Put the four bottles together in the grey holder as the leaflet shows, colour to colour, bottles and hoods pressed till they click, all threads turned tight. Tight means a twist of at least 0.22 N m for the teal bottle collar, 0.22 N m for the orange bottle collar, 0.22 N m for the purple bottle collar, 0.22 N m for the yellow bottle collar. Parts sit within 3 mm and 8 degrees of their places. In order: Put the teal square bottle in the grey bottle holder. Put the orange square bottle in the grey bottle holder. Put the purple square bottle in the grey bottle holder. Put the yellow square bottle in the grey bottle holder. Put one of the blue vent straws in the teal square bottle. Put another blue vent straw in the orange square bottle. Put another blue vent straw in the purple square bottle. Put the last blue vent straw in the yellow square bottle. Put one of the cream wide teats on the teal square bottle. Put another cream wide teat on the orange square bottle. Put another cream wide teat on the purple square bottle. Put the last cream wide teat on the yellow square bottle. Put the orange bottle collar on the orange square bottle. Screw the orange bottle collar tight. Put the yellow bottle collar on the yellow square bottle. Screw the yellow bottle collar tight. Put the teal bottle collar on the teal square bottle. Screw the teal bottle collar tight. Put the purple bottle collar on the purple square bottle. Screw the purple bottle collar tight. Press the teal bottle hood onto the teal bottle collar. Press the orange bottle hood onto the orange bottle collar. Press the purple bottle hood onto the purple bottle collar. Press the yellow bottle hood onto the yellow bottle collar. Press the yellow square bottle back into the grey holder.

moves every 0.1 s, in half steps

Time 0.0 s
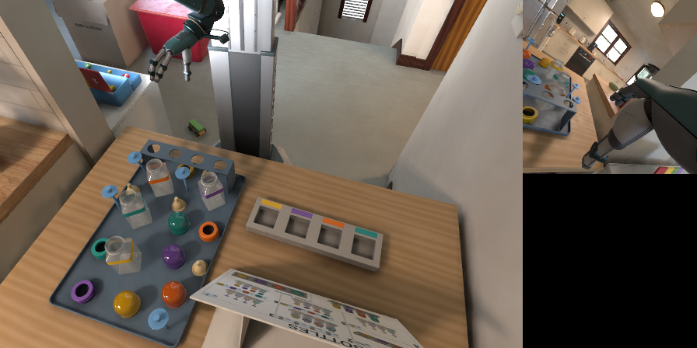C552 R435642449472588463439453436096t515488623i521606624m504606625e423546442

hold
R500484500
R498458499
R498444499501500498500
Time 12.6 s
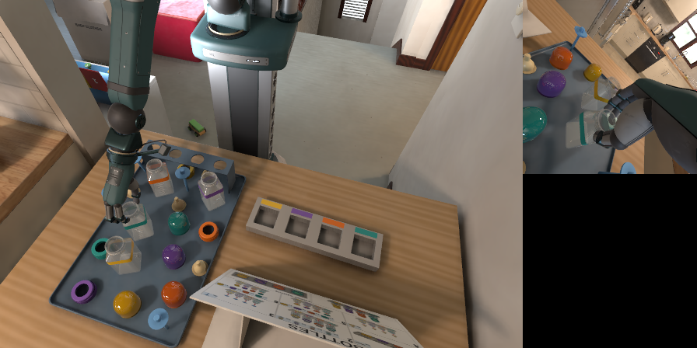C552 R419668351497600501465500406037t515520624i521572625m504572625e449547431

R497500500495516489500t500504500i500496500m500498500
R499500502497510493500t500501500i500499500m500499500
Rt500499500i500501500m500501500
Rt500497500i500504500m500504500
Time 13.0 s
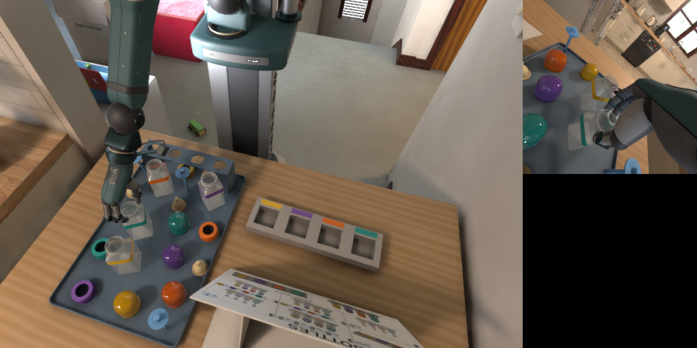C552 R419668351501600499459500409040t515518624i521573625m504573625e448547431

Rt500501500i500501500m500501500
Rt500499500i500502500m500502500
R501498498t500506500i500495500m500495500
hold
Ri500495500m500495500
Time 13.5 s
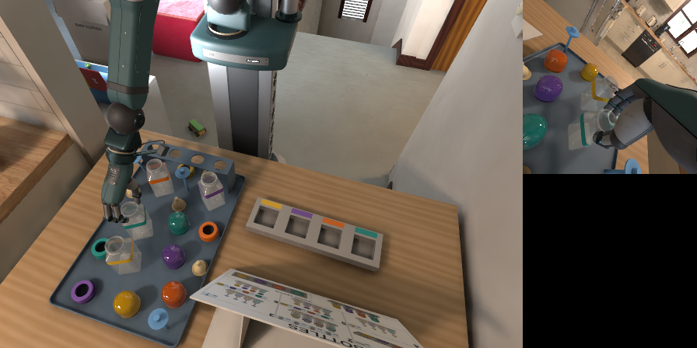C552 R419668351501600499459500409038t515519625i521573626m504572626e448547431

Rt501504499i500499499m500500499
Rt501508498i499497499m500499499
Rt501509498i499496499
Rm500497499
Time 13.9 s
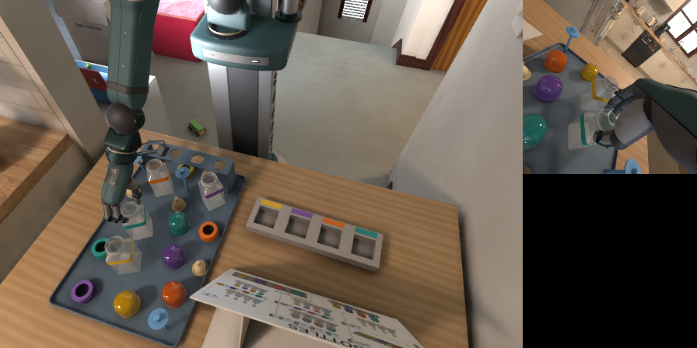C552 R419668351501600499459500409037t515521624i521573625m504573625e448547431

Ri500494499
Rt500507499
hold
hold
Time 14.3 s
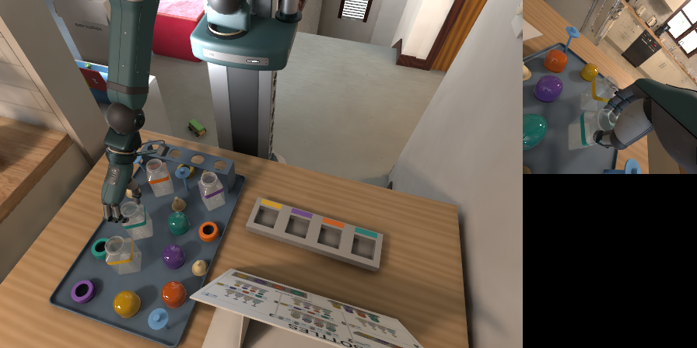C552 R419668351501600499459500409037t515521624i521573625m504572625e448547431

R500472500t501517497i500489498m500495499
R502446501t502529491i499481495m501490497
R511434498500498500500t503537486i499475492m501487496
R526436494500494500500
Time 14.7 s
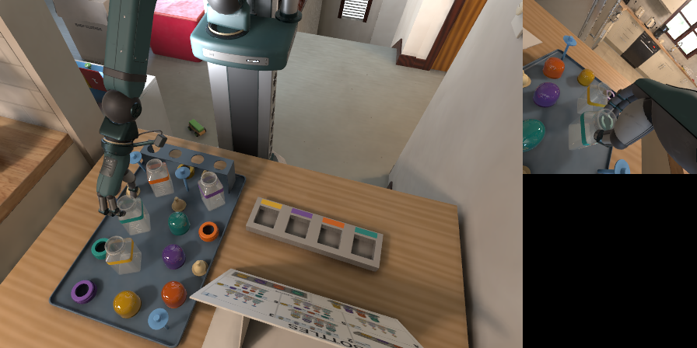C552 R420658351501600499460500408035t515523624i521572625m504572625e451542435

R552452485500490500500t504537487i499474492m500486496
R574470478500486500500
R592484474500482500500t504537486
R601496471501480498500
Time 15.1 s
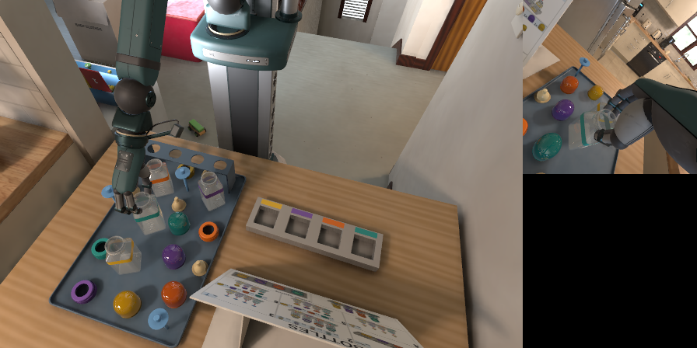C552 R435651347501600499470499405034t514522624i522572625m504571625e458538437

R604500470501480498500
R604502470500480500500
R605502471500480500500
R605502471500480500500
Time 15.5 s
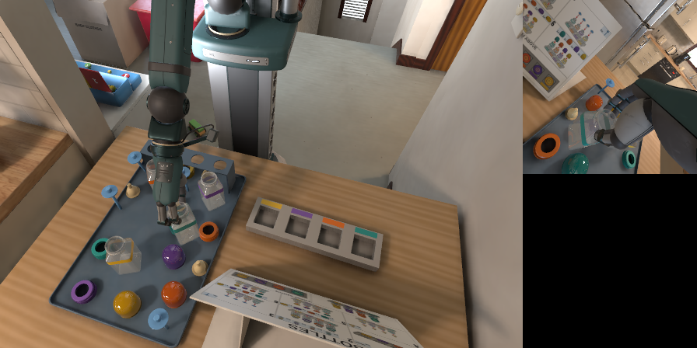C552 R457651340501600500485500401034t514522624i522572625m504571625e466539434

R607502472498482499500
R608502475498482499500
R607502480500482500500
R609502483500482500500
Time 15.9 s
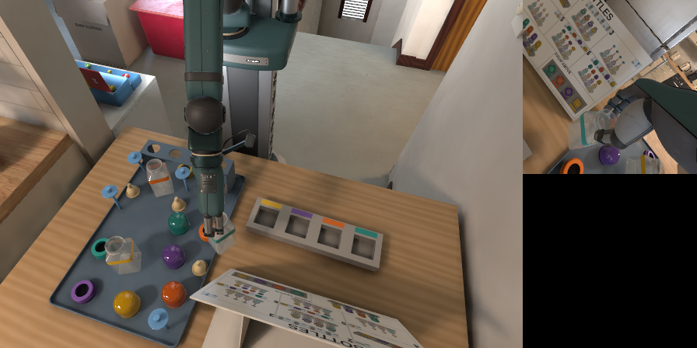C552 R480652335501600500499500400034t514522624i522572625m504571625e475542431

R607502487500482500500
R608502488500482500500
R609500491498482499500
R610500496498482499500
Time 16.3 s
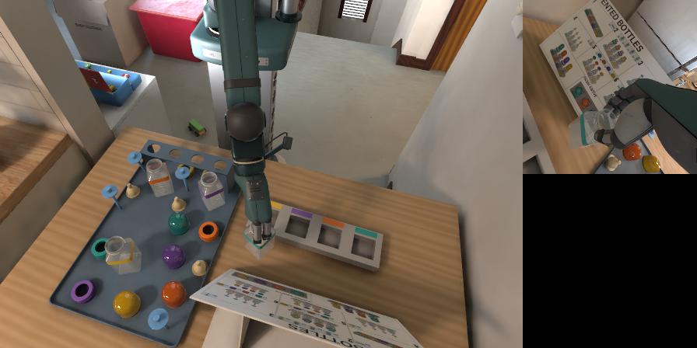C552 R503652332501600500514500401034t514522624i522572625m504571625e484545429

R609502501500482500500
R610502503500482500500
R610502506500482500500
R608500510500484500500
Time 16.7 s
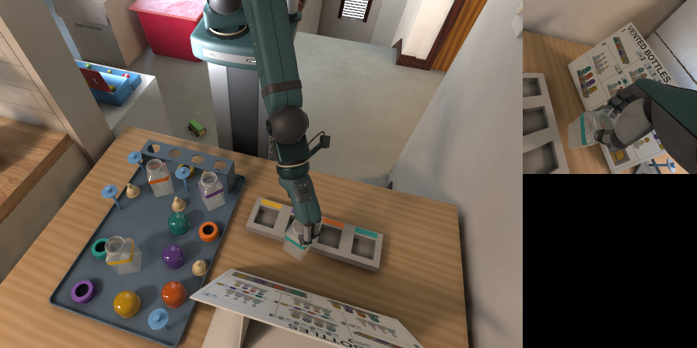C552 R527653333501600501527501404034t514522624i522572625m504571625e494548428

R607502511498484499500
R607502511498484499500
R608502512500484500500
R607502511500484500500
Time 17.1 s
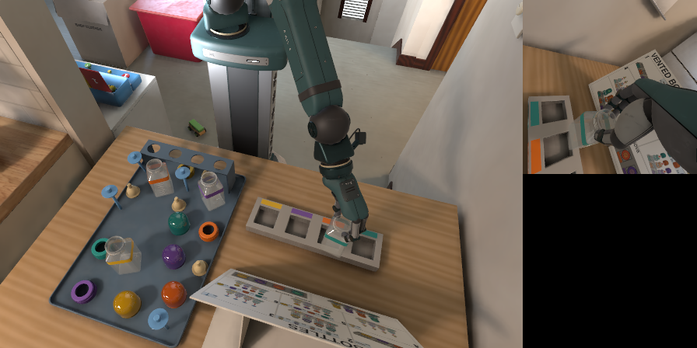C552 R550653335501600501540500408034t514522624i522572625m504571625e504553427

R598506513500486500500
R587512512498488499500
R560520508498492499500
R533526506500496500500
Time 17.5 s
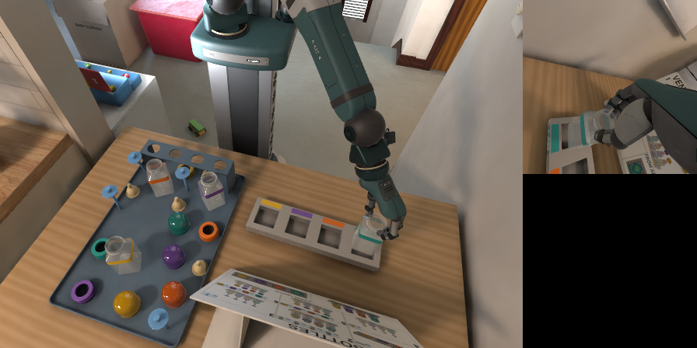C552 R568656337501600501548500412034t514522624i522572625m504571625e512561427

R512520504
R503506502498500499500
hold
hold
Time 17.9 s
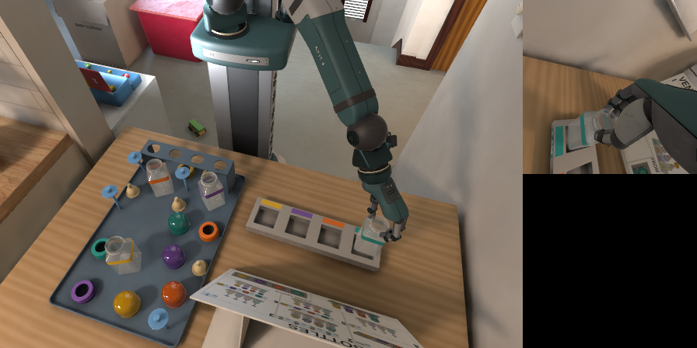C552 R569658337501600501549500413034t514522624i522572625m504571625e513562426

R499510502
R498520503497498500500
R499524502
R500524500
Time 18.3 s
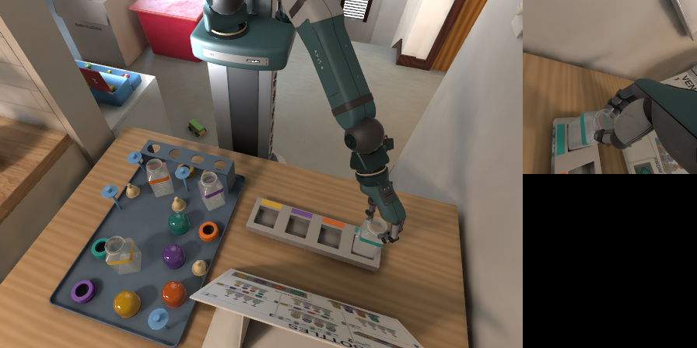C552 R569662337501600500549499413034t514522624i522572625m504571625e513564426

R498526499
R497526500
R498514499
R500504500
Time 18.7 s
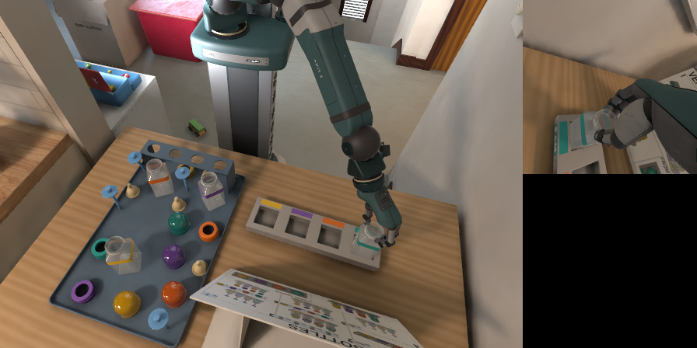C552 R569667337501600500549499413034t514522624i522572625m504571625e514566425

hold
hold
R498500499505518489500
R496502499510532478500
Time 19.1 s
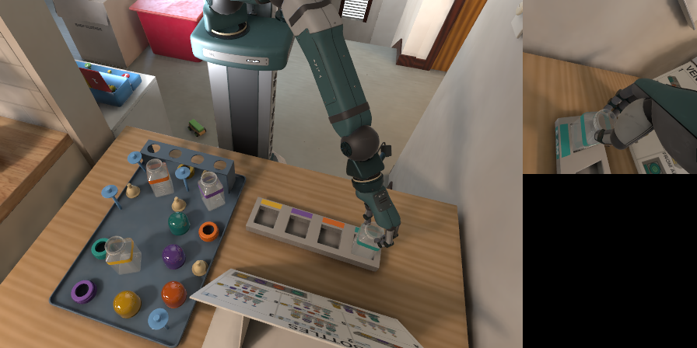C552 R569667337507600502541499409034t514522624i522571625m503571625e513566425

R496512499508526481500t506537486
R497522500505516489500
R497530500505510493500
R497534500502506497500
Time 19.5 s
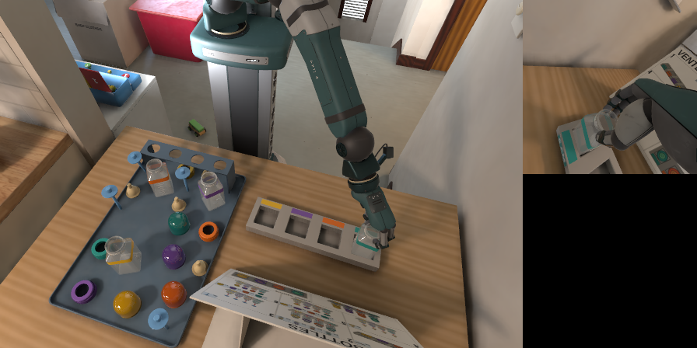C552 R569667337516599503530498405034t511522624i522570625m504571625e513566424

R497534500501504498500t507538486i498476492m501487496
R499530502503502500500
R499518502
R499504502
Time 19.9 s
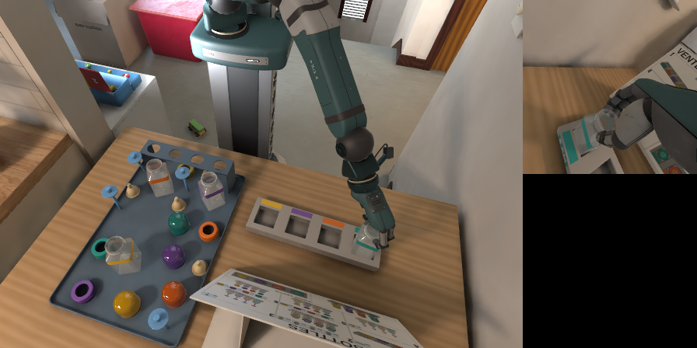C552 R569667337516599504530499405034t510522624i522571625m504572625e513566424

R499498502
R497496500
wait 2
Rt504520495i499487497m500493498
Rt501500500i500499500m500499500
Rt500498500i500502500m500502500
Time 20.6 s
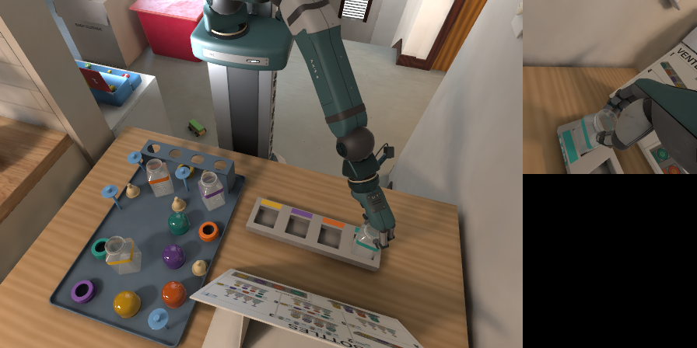C552 R569667337516599504530499404037t510521624i523572626m504573625e513565425

Rt500496500i500504500m500504500
R500498500t501494500i499505500m500505500
R500498500t503496500i499504499m500504500
Rt504498501i499501500m499500500
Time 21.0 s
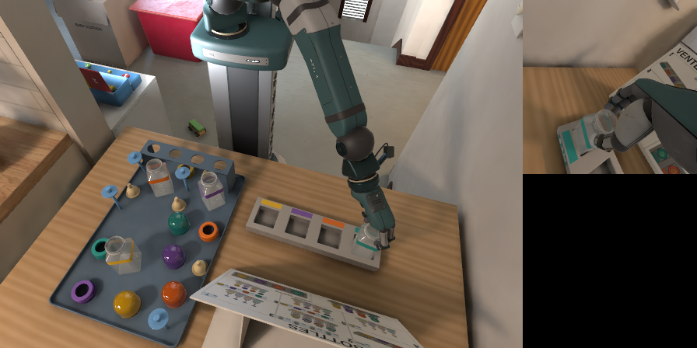C552 R569667337516599504529499404047t512516624i522577625m504578625e513565425

Rt503501501m500498500
R494488501t502495500i499505500m500504500
R487466505500502500500t501495500
R466458513
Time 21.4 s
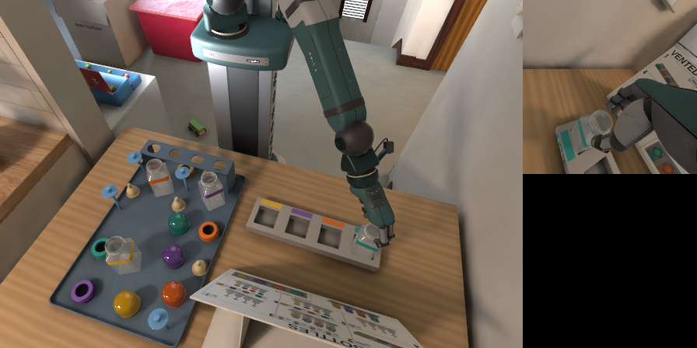C552 R567662338516599504529499404054t515512624i521582625m504581625e512562426

R439464521499504502500
R417476528500508503500
R406490534500508503500
R399498537500508503500
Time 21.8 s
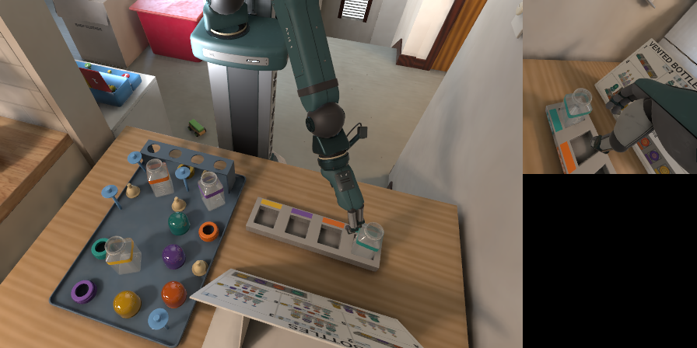C552 R548658345515599502523498403056t515511624i521582625m504582625e504550430

R397500536500510503500
R396500534499510504500
R394500536501510506500
R394500536501512506500
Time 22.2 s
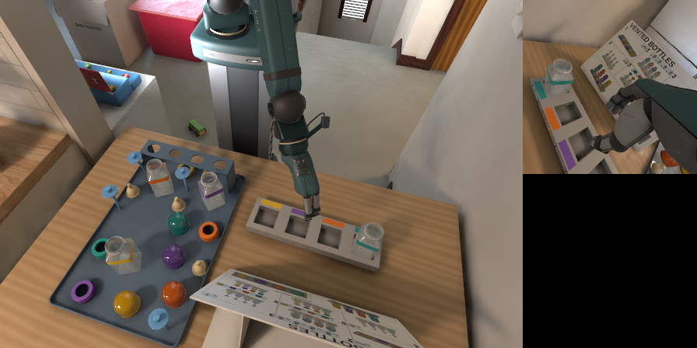C552 R526658353513599500515498401056t515511624i521582625m504582625e494541435

R394500533501512506500
R394502533501512506500
R393502535501514506500
R393500535501514506500
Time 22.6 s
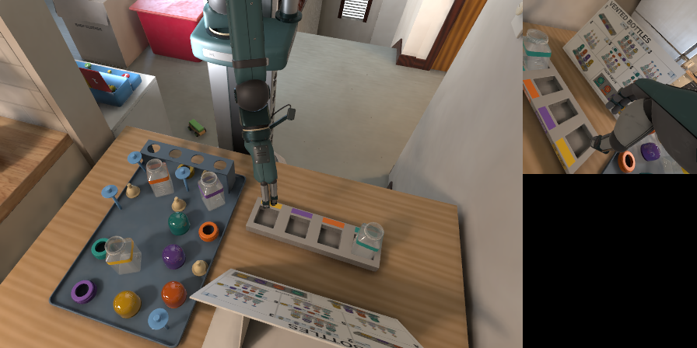C552 R503658361510600499505499400056t515511624i521582625m504582625e485535439

R393500535501514506500
R393500535501516506500
R393500535501516506500
R393500535501518506500
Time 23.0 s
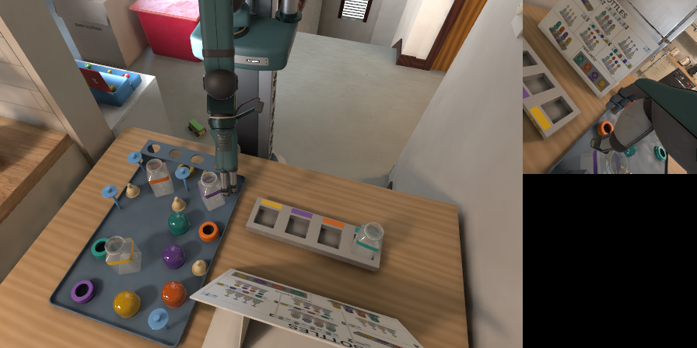C552 R480658368506600498493499400056t515511624i521582625m504582625e476531443

R390500535501520506500
R390502535502520504500
R391500534502520504500
R390500535502520504500
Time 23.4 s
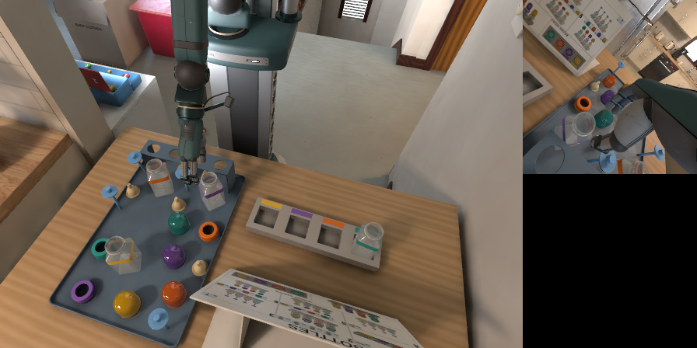C552 R458658376503600499478499402056t515511624i521582625m504582625e467528447

R389500537502522504500
R389500537502522504500
R393500535502522504500
R408500531500520503500
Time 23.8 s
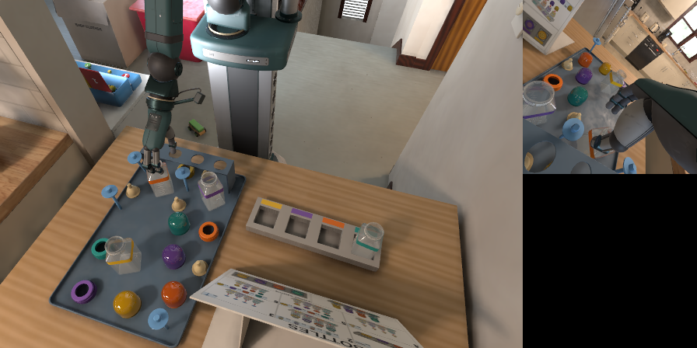C552 R436658384501600500462500408056t515511624i521582625m504582625e459528451

R427500525500516503500
R453500516502510501500
R478500507
hold
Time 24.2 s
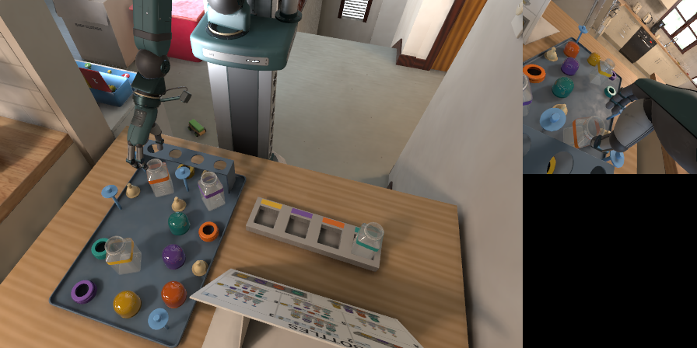C552 R428658386501600500456500410056t515511624i521582625m504582625e455528452

hold
hold
hold
R498522499
R498542499t501506500i500495500m500495500
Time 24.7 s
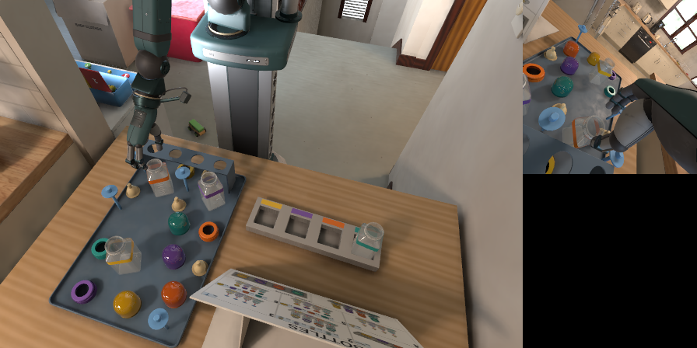C552 R428660387500600500456500410056t515511624i521582625m504582625e454529451

R498546499
R499538502t500506500i500495500m500495500
R500522503t500504500i500495500m500495500
R500508500t500504500i500495500m500495500
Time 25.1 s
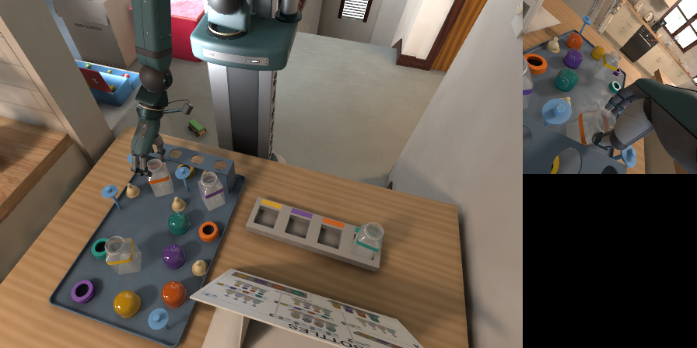C552 R427668387500600500456500410043t515518625i521576625m504576625e451534445

Rt500504500i500495500m500495500
Rt500504500i500495500m500495500
Rt500499500i500501500m500498500
Rt500504499i500498499
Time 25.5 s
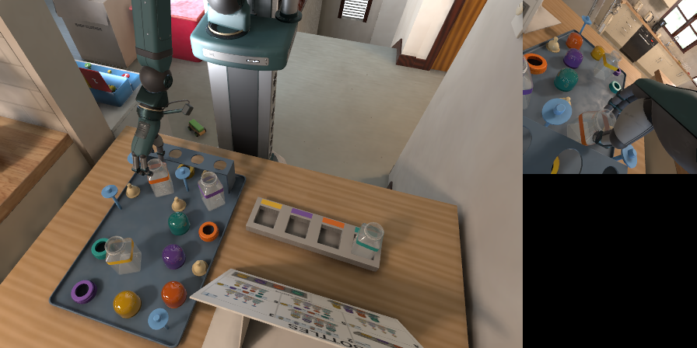C552 R427668386500600500456500410039t515519625i521573626m504572626e451534444

R500494500t501511498i500494499m500498499
R500470500t502523495i500486497m500494498
R500442500t503535489i499478494m500489496
R500414500t503537486i499475492m500487495
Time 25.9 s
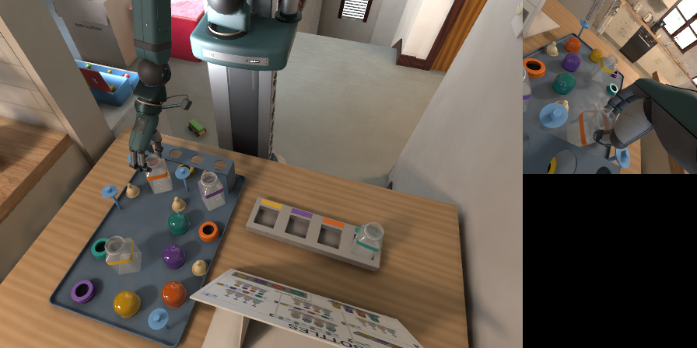C552 R427661386500600500456500410035t516522624i521572625m504571625e454530449

R502396501t503537486i499473491m501486495
R507394497500498500500m501486495
R517400490500494500500
R535418478500490500500
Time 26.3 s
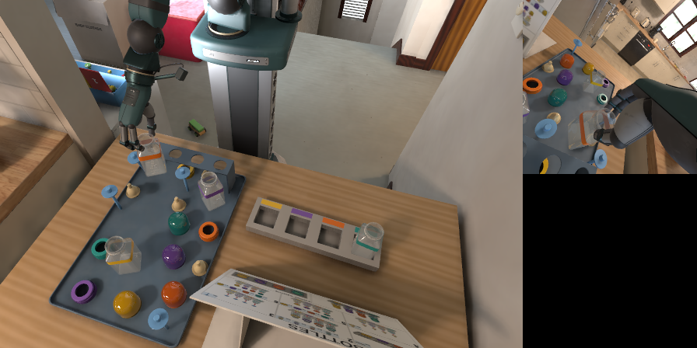C552 R429639386500600500458500409034t515523624i521572625m504571625e462520466

R556440466500484500500
R576464453500478500500
R591482446501476498500
R599498442501476498500
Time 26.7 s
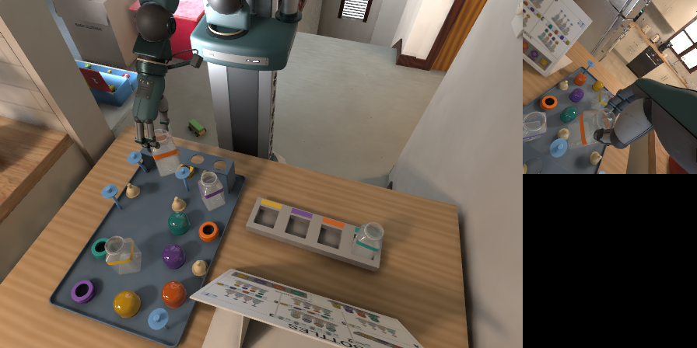C552 R444630377500600500472500404034t515523624i521572625m504571625e467519469

R602510442500474500500
R603516443498476499500
R604518446498478499500
R606520450498478499500
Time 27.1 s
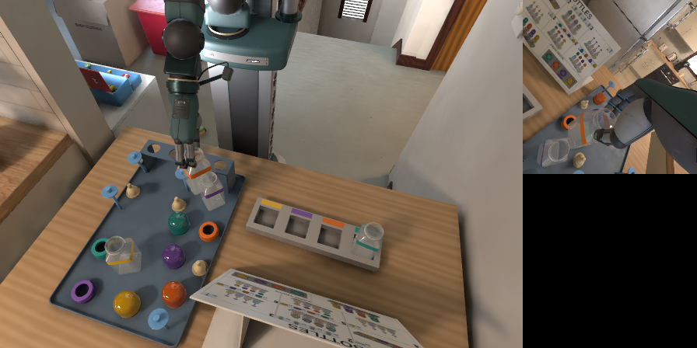C552 R465632364500600500490500400034t515523624i521572625m504571625e471522460

R606522452498478499500
R609520456498478499500
R611520460500478500500
R610522465500478500500
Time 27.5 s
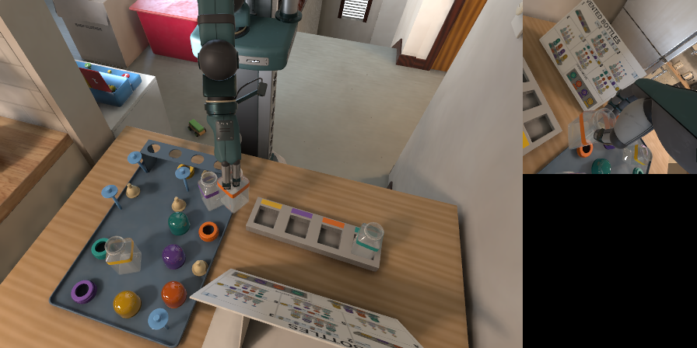C552 R487636355499600501508501400034t515523624i521572625m504571625e477527450

R612522469498480499500
R613522474498480499500
R614522477498480499500
R613522481498482499500
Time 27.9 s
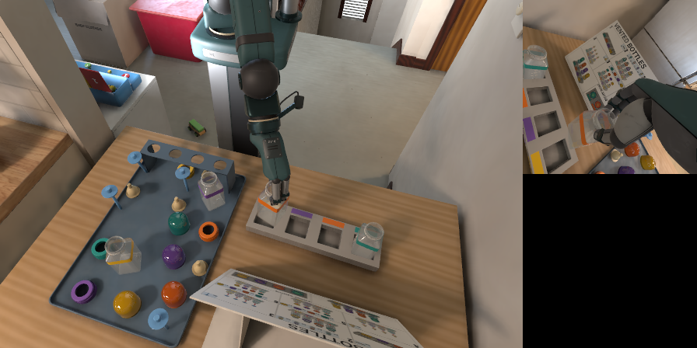C552 R511641349499600500523501403034t515523624i521572625m504571625e486533442

R614524484500482497500
R611526487498482499500
R610528489500482500500
R601538492500484500500
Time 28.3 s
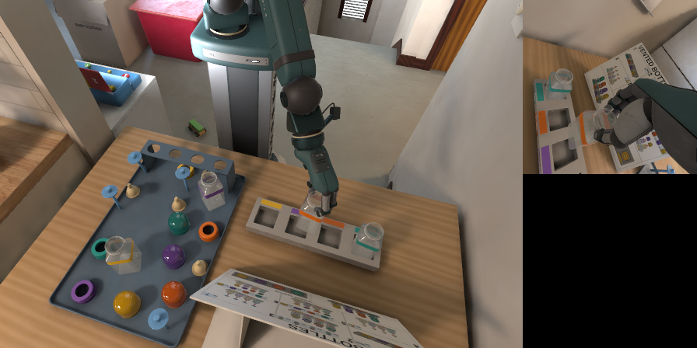C552 R535646345499600501537501407034t515523624i521572625m504571625e496540436

R583552492498488499500
R554554496
R527548499498498499500
R510528502498498499500
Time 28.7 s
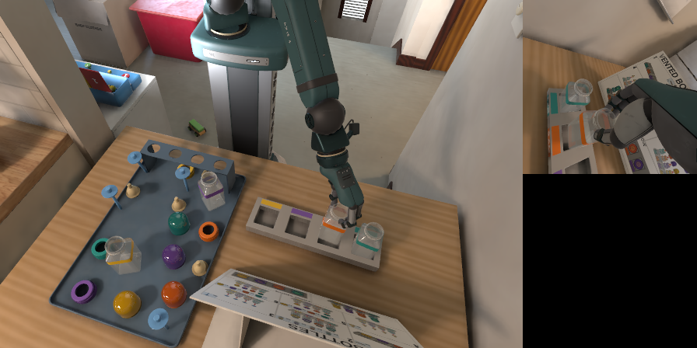C552 R547657344499600501542501409034t515523624i521572625m504571625e503549431

hold
R500500500
hold
R500502500
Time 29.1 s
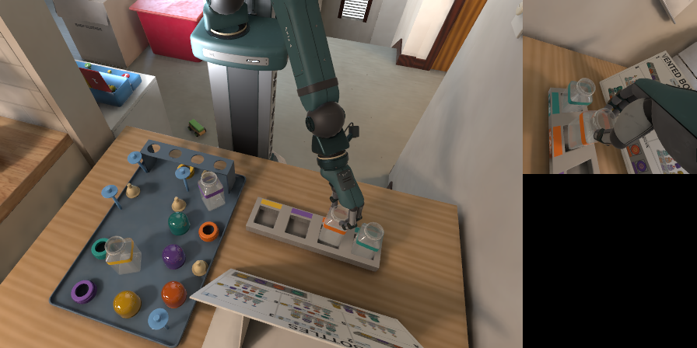C552 R548658344500600500543500410034t515523624i521572625m504571625e503550430

R504508505499496502500
R506516509498492503500
R504522505498494503500
R500526500
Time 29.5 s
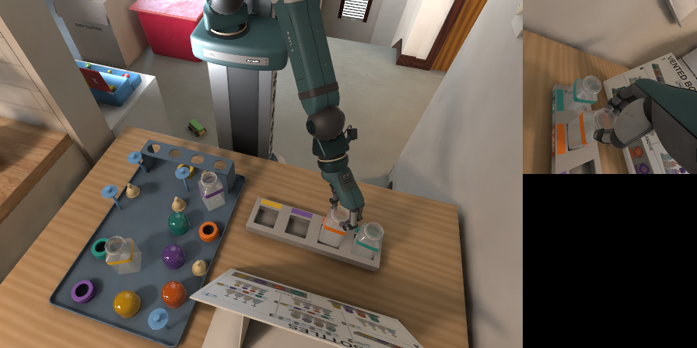C552 R548662345498600499546500411034t515523624i521572625m504571625e504551430

R497528498
R492526497500502500500
R494516498
hold
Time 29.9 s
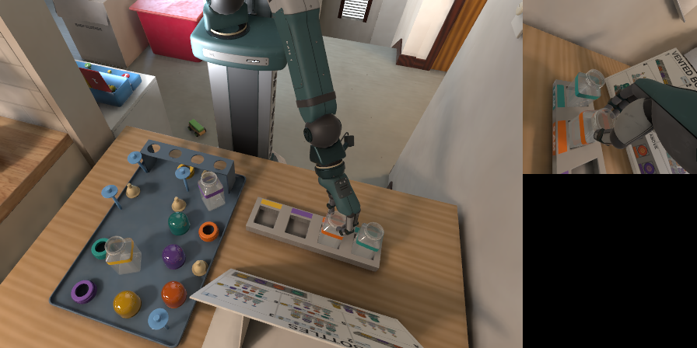C552 R548667345498600499546500411034t515523624i521572625m504571625e505554428

hold
R496500499505518489500
R494502498509532480500
R496512499507526483500
